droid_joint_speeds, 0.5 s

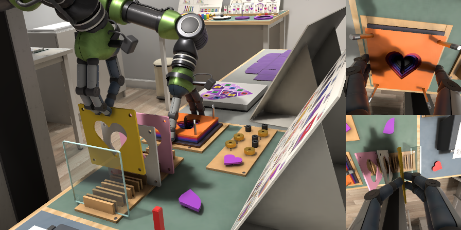R joints -5 -9 109 36 -95 101, 407 -135 190, 0 -7 -100, -1 -100 7, 0, tips 0 -8 144, 12 7 146, -12 7 146. L joints 3 -5 78 40 -79 77, 399 172 31, -1 2 -100, 0 -100 -2, 126, tips 0 76 145, 12 -76 146, -12 -76 146. Torso joints 827. Base. Camera 850 -637 414, -48 80 -36, 87 49 -8

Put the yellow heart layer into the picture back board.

[-0.07, 0.15, 0.24, 0.28, -0.34, 0.15, 1.00, 0.000, 0.000, 0.000, 0.000, 0.000, 0.000, 0.000, 0.000, 0.000, 0.03, -0.23, 0.54, 0.05, -0.20, -0.18, 0.00, 0.000, 0.007, -0.006, 0.000, -0.005, -0.004, 0.000, -0.006, -0.004, 0.000, 0.000, 0.000, 0.000]
